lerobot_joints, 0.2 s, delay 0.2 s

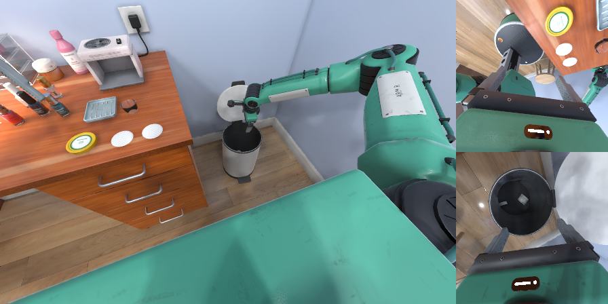R joints 94 47 -121 94 71 -53 -21, 663 -326 502, 32 -6 -95, 93 -20 32, 106. L joints 129 59 -105 106 144 -100 97, 435 259 911, -34 -34 -87, 69 -72 1, 110. Torso joints 308. Camera 122 -25 1088, 54 -20 -82, -35 -94 0
{"right_j1.pos": 93.9, "right_j2.pos": 47.4, "right_j3.pos": -121.0, "right_j4.pos": 94.2, "right_j5.pos": 70.7, "right_j6.pos": -52.9, "right_j7.pos": -21.3, "right_grip.pos": 96, "left_j1.pos": 129.4, "left_j2.pos": 58.8, "left_j3.pos": -105.0, "left_j4.pos": 106.1, "left_j5.pos": 143.9, "left_j6.pos": -99.9, "left_j7.pos": 96.7, "left_grip.pos": 100, "t1.pos": 307.7}

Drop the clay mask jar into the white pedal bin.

{"right_j1.pos": 100.0, "right_j2.pos": 50.9, "right_j3.pos": -119.7, "right_j4.pos": 100.6, "right_j5.pos": 74.1, "right_j6.pos": -58.9, "right_j7.pos": -22.1, "right_grip.pos": 100, "left_j1.pos": 129.4, "left_j2.pos": 58.7, "left_j3.pos": -104.9, "left_j4.pos": 106.0, "left_j5.pos": 143.9, "left_j6.pos": -100.0, "left_j7.pos": 96.8, "left_grip.pos": 100, "t1.pos": 306.3}
